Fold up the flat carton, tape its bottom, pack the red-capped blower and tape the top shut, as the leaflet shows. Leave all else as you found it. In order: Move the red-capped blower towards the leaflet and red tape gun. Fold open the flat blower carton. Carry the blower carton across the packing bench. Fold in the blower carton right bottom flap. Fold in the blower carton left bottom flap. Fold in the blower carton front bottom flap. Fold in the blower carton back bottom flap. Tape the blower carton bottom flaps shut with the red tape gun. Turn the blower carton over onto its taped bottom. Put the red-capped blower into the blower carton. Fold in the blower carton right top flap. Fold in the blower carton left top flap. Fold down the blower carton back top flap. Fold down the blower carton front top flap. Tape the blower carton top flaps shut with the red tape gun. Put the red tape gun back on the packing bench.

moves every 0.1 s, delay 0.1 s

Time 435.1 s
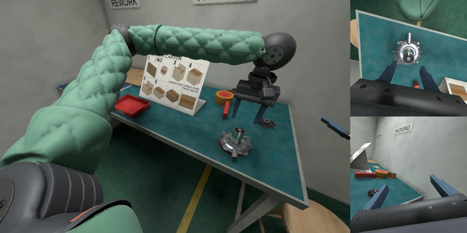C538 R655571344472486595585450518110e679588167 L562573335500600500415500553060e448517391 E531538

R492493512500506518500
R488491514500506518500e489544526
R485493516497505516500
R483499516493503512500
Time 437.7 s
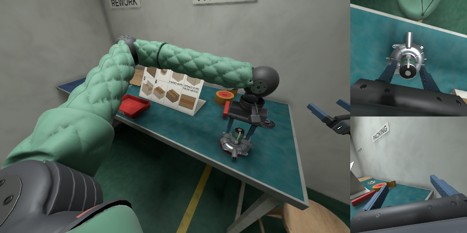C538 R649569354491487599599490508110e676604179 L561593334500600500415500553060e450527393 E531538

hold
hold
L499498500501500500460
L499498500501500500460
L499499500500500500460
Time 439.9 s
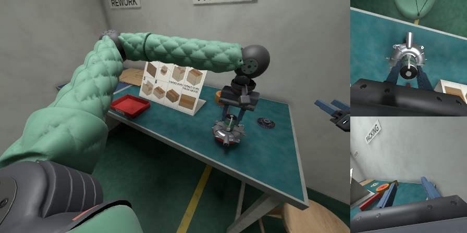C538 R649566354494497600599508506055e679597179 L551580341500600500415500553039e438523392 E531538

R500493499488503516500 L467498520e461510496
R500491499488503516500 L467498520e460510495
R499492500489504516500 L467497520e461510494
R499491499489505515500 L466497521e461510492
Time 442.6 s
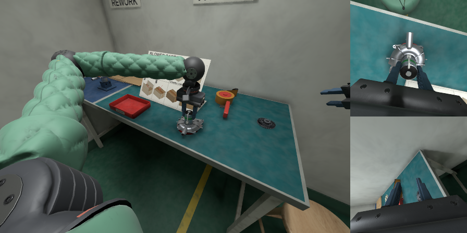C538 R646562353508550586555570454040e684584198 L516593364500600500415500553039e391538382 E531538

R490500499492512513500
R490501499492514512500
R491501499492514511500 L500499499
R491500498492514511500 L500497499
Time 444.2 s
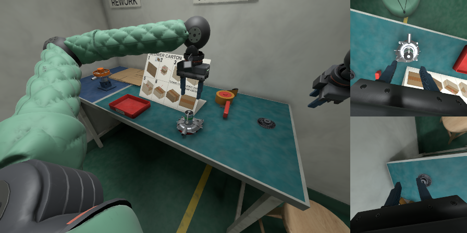C538 R632565351529585544456552427040e680575234 L516565364500600500415500553059e392527380 E531538

R495498498497511504500e500478507
R498499498 Le503498501
hold
hold
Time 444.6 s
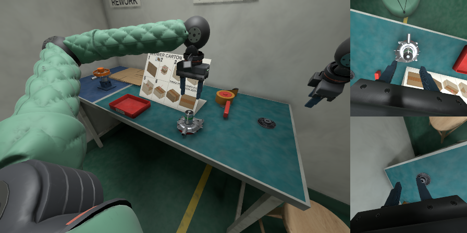C538 R630565351530588537444547432040e680565236 L516565364500600500415500553059e392527380 E531538

hold
hold
L501499498
hold
hold
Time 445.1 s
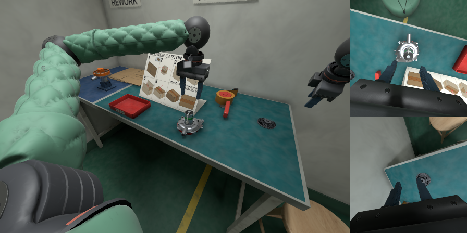C538 R630565351530588537444547432040e680565236 L516565364500600500415500553059e392526380 E531538

hold
L500498498
R500496499 L500496498
R500494499e499498503 L500494499e504497502
R500490498e499494503 L500490499e503493502
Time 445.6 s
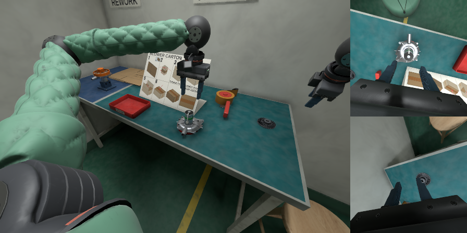C538 R630564351530588537445547432040e680565236 L516565364500600500415500553059e392526380 E531538

R500487498e499490502 L500487499e503490503
R500483498e499487502 L500483498e504487503
R500481499e499484503 L500481498e504483502
R500478499e499482504 L501478499e504482502
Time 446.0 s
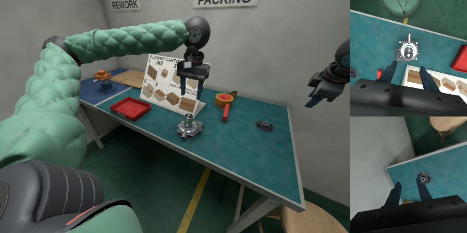C538 R630565351530588537445547432040e680566236 L516565364500600500415500553059e392527380 E531538

R500474499e498481505 L501474499e504481502
R500476499e498482504 L500476499e504482502
R500478499e499483503 L500478498e503483502
R500482499e499486502 L500482499e503485502
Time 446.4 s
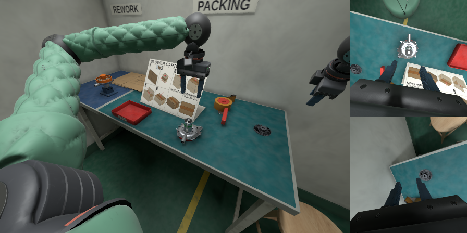C538 R630563351530588537445547432040e680565237 L516563364500600500415500553059e393526380 E531538

R500483498e499486503 L500482499e503486503
R500482498e499485503 L500481499e503484503
R500479499e499482503 L500478498e504481502
R500480499e499484503 L500480498e504483502
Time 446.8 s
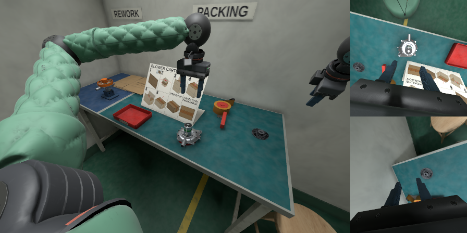C538 R630563351530588537444547432040e680566237 L516563364500600500415500553059e392527380 E531538

R500481498e499485503 L500482498e504485503
R500479498e499483503 L500480499e504483503
R500479499e499482503 L500478499e504481502
R500480499e499483503 L500480498e504482502
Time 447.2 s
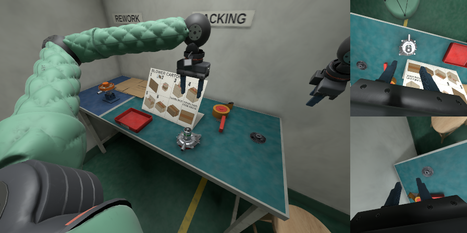C538 R630563351530588537444547432040e680566237 L516563364500600500415500553059e392527380 E531538

R500481498e499485503 L500481498e504484503
R500478498e499482503 L500478499e504482503
R500478499e499481503 L500477499e504480502
R500479499e499482503 L500478498e504481502
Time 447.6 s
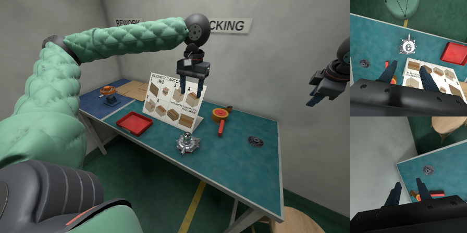C538 R630563351530588537444547432040e680566236 L516564364500600500415500553059e392527380 E531538

R500480498e499484503 L500480498e504483503
R500477498e499481503 L501477499e504481503
R500477499e499480503 L501477499e504480503
R500477499e499481504 L500477498e504480502
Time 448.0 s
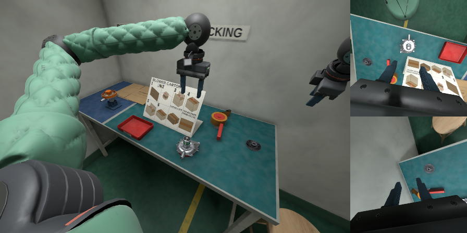C538 R630563351530588537444547432040e680564236 L516563364500600500415500553059e392526379 E531538

R500481498e499484503 L500481498e503483502
R500482498e499486503 L500482498e504485503
R500482498e499485503 L500481498e504484503
R500479499e498483504 L500478499e504482503
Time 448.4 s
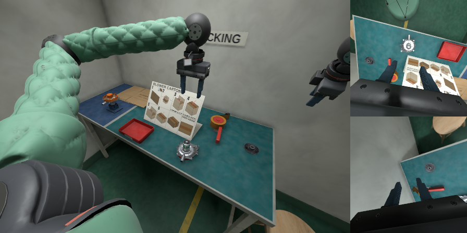C538 R630563351530588537444547432040e680565236 L516564364500600500415500553059e392527379 E531538

R500476498e499480504 L500476499e504480502
R500479498e499482503 L500479498e504483503
R500479498e499483504 L500479498e504483503
R500481499e498484504 L500481498e504483503
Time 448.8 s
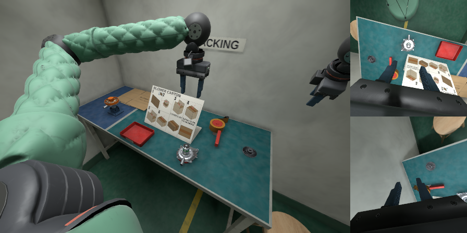C538 R630563350530588537444547432040e680565236 L516563363500600500415500553059e392526379 E531538

R500478499e499481504 L500478499e504481503
R500477498e499480503 L500477498e504480503
R500475498e499479504 L500475498e504478502
R500478498e499482504 L500478498e505481502
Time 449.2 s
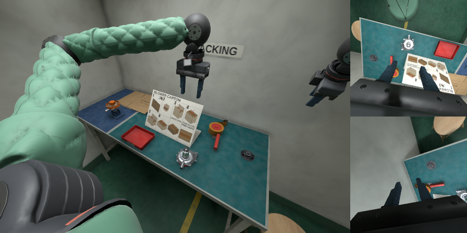C538 R630563351530588537444547432040e680565236 L516564363500600500415500553059e392526379 E531538

R500481498e498485504 L501481499e505484503
R500481499e498484504 L501481499e505484503
R500481499e498484504 L500481498e504484503
R500480498e499483503 L500479498e504483503
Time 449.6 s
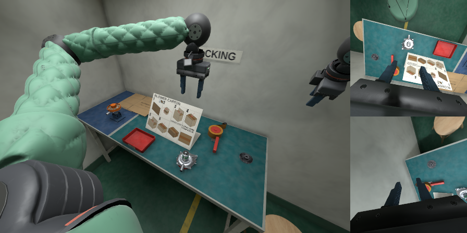C538 R630563351530588537444547432040e680565236 L516563364500600500415500553059e392526379 E531538

R500479498e499483503 L500478498e504482503
R500477498e498482504 L500477498e505481503
R500477498e498481504 L500477498e504480503
R500476498e499479504 L500476498e504479503
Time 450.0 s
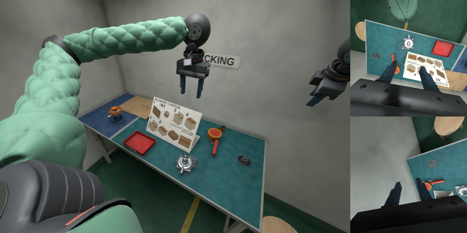C538 R630563350530588537444547432040e680566236 L516563363500600500415500553059e392527379 E531538

R500476498e499479504 L500477498e504479502
R500479498e499483504 L500480498e505483503
R500483498e499485503 L500482499e505484503
R500485499e499486503 L501484499e504484503
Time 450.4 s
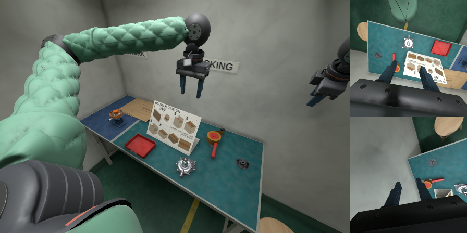C538 R629563350530588537444547432040e680565236 L516564363500600500415500553059e392526379 E531538

R500488499e499488503 L501488498e504487503
R500491498e499493503 L500491498e504492503
R500495498 L500494498
hold
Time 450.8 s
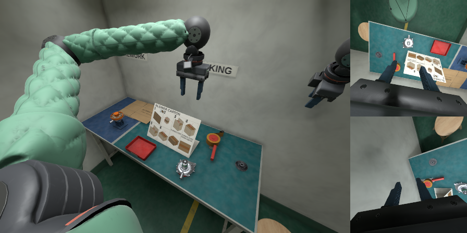C538 R629564350530588537444547432040e680565235 L516565363500600500415500553059e392526379 E531538

hold
hold
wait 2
B500502500
B501506501
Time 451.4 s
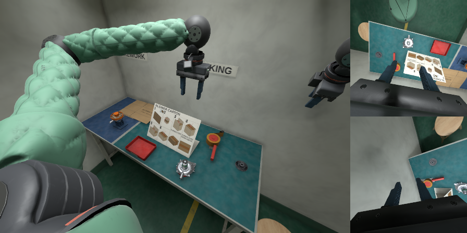C538 R629564350530588537445547432040e680565235 L516565363500600500415500553059e392526379 E531538

L499499499 B501511501
R498498500 B501517502
B502523503
B503528504
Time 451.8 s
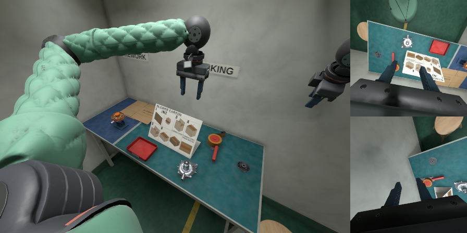C538 R629564351529588537444547432040e679565236 L516565363499600500415499553059e391526380 E531538

B503534504
B503539505
B504544505
B505548506
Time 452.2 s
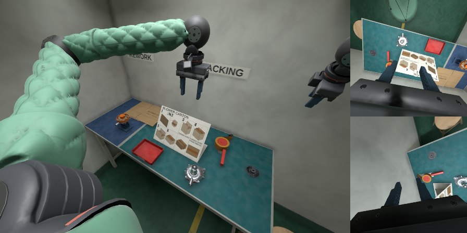C538 R629564351530588537444547432040e679565236 L516565363500600500415500553059e391526379 E531538

B505552506
B505555507
B505557507
B505558508
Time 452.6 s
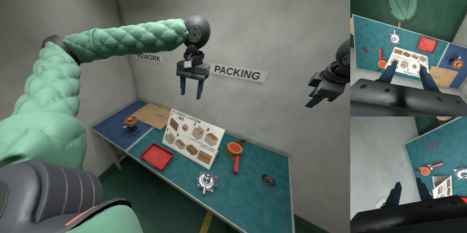C538 R629564350530588537444547432040e679565236 L516565363500600500415500553059e391526379 E531538

B505561508
B505563508
B505563507
B505561507
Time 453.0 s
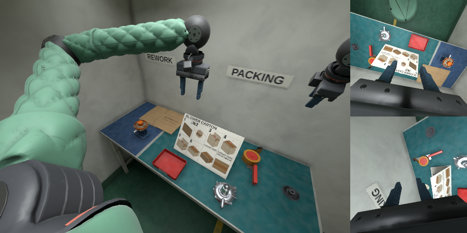C538 R629564350530588537444547432040e679565236 L516565363500600500415500553059e391526379 E531538

B505560508
B505559508
B505556507
B505554507
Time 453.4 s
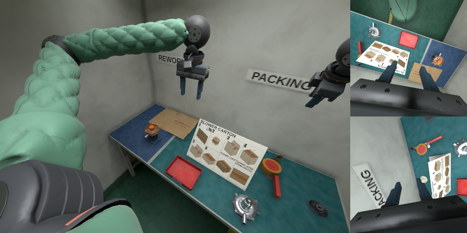C538 R630564350530588537445547432040e678565237 L516565363500600500415500553059e389526380 E531538

B505550506
B504547506
B504543505
B503538505
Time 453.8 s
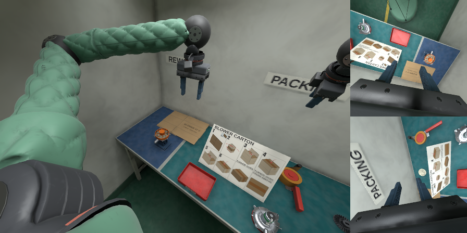C538 R630564350530588537445547432040e680565234 L516565363500600500415500553059e393525379 E531538

B503534504
B502528504
B502522503
B502516502
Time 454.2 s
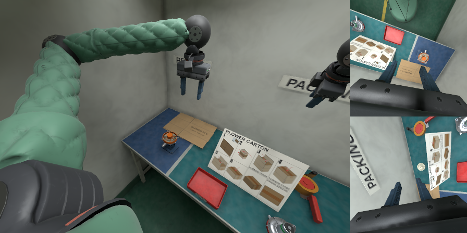C538 R630564350530588537445547432040e681565234 L516565363500600500415500553059e393525378 E531538

B501510501
hold
hold
hold
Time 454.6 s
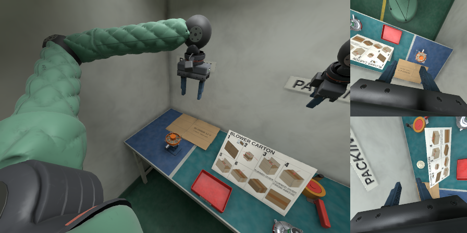C538 R630564350530588537444547432040e681565234 L517565363500600500415500553059e393525379 E531538

E492503
E468510
E436519
E411526
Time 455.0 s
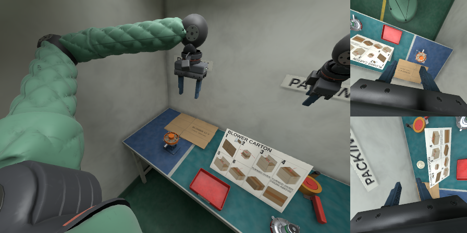C539 R625564355529588538447547430040e679565241 L511564364500600500414500550059e387525376 E530538

E405528
R501499498 E423523
hold
hold
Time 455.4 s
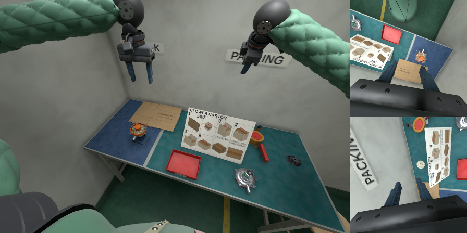C545 R573561392514588545475547416040e663562305 L463562361500600500401500517059e342523328 E509544

hold
hold
hold
hold
hold
